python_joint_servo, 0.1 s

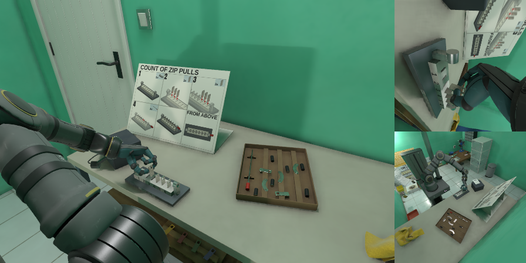R joints -100 50 -45 98 -26 66 61, 345 253 55, 0 -76 -65, 100 -2 3, 4, tips 15 26 91, 15 49 92, 5 37 55. Torso joints 505. Base. Camera -45 -219 507, 70 53 -48, 58 -81 -5
arm.servo_j([-1.752, 0.865, -0.788, 1.709, -0.454, 1.161, 1.063])
arm.gripper.move(0.004)
arm.move_thumb(0.015, 0.026, 0.091)
arm.move_index(0.015, 0.049, 0.092)
arm.move_middle(0.005, 0.037, 0.055)
torso.move(0.505)
base.move(0.000, 0.000, 0.000)

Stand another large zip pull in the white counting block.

arm.servo_j([-1.735, 0.842, -0.777, 1.728, -0.441, 1.121, 1.048])
arm.gripper.move(0.000)
arm.move_thumb(0.015, 0.030, 0.089)
arm.move_index(0.016, 0.045, 0.090)
